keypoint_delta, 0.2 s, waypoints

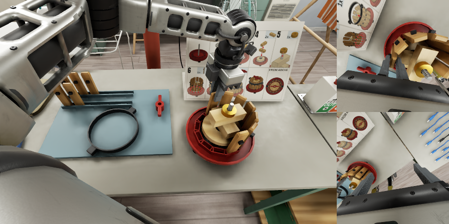R 472 221 276, 0 100 0, 90 0 -43, 110. L 151 376 367, 0 100 0, 29 0 -96, 17. Base. Head 26 52. Camera 523, 0 78 62, 100 0 0

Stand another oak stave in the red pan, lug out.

L498484500 B500500500
